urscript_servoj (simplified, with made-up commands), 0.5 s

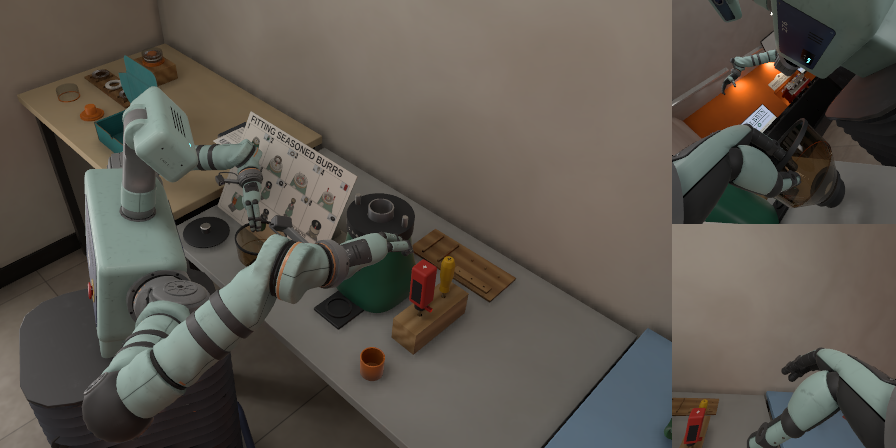R joints 88 137 -43 107 152 -63 44, 396 -403 524, 43 45 -78, 90 -21 37, 75, tips 13 -5 105, 18 83 106, 3 84 106. L joints 14 61 -5 126 146 -78 -41, 336 171 131, -6 -53 -84, 8 84 -54, 0, tips 14 -33 104, 18 -45 105, 4 -43 106. Torso joints 173. Base. Camera 84 -1029 1193, 28 70 -66, 93 -36 1
right: servoj([1.5378, 2.3895, -0.7468, 1.8610, 2.6592, -1.1014, 0.7611])
right: rq_move(16)
right: set_thumb([0.013, -0.005, 0.105])
right: set_index([0.018, 0.083, 0.106])
right: set_middle([0.003, 0.084, 0.106])
left: servoj([0.2487, 1.0688, -0.0815, 2.2022, 2.5417, -1.3628, -0.7128])
left: rq_move(255)
left: set_thumb([0.014, -0.033, 0.104])
left: set_index([0.018, -0.045, 0.105])
left: set_middle([0.004, -0.043, 0.106])
set_torso([0.173])
set_base([0.000, 0.000, 0.0000])

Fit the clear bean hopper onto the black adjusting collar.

right: servoj([1.5387, 2.3904, -0.7474, 1.8615, 2.6600, -1.1016, 0.7606])
left: servoj([0.6160, 1.1368, -0.1441, 2.1606, 2.5419, -1.2497, -0.4516])
left: set_thumb([0.014, -0.046, 0.100])
left: set_index([0.018, -0.039, 0.102])
left: set_middle([0.004, -0.038, 0.103])
set_base([0.000, 0.000, 0.0001])
